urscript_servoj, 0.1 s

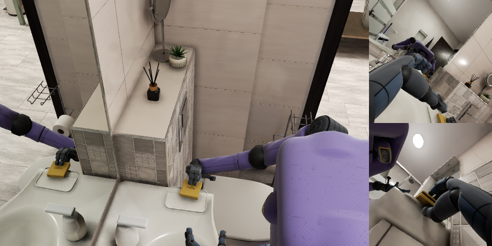R joints 38 20 -23 37 -24 104 69, 486 -199 900, 5 100 0, -1 0 100, 18, tips 17 25 105, 26 59 107, 7 59 107. L joints -2 29 -18 144 15 -25 91, 400 104 1076, 33 -95 0, -92 -32 -24, 83, tips 17 11 104, 26 -92 107, 7 -92 107. Torso joints 334. Camera 364 656 1985, 13 -73 -67, -98 -18 0
servoj([0.6611, 0.3439, -0.4063, 0.6522, -0.4257, 1.8204, 1.2122]) # right
rq_move(199) # right
set_thumb([0.017, 0.025, 0.105]) # right
set_index([0.026, 0.059, 0.107]) # right
set_middle([0.007, 0.059, 0.107]) # right
servoj([-0.0310, 0.5063, -0.3192, 2.5101, 0.2558, -0.4305, 1.5924]) # left
rq_move(0) # left
set_thumb([0.017, 0.011, 0.104]) # left
set_index([0.026, -0.092, 0.107]) # left
set_middle([0.007, -0.092, 0.107]) # left
set_torso([0.334])

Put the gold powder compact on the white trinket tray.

servoj([0.6585, 0.3445, -0.4061, 0.6534, -0.4266, 1.8192, 1.2114]) # right
rq_move(166) # right
set_thumb([0.017, 0.018, 0.105]) # right
set_index([0.026, 0.062, 0.106]) # right
set_middle([0.007, 0.062, 0.106]) # right
servoj([-0.0315, 0.5061, -0.3193, 2.5113, 0.2554, -0.4310, 1.5923]) # left
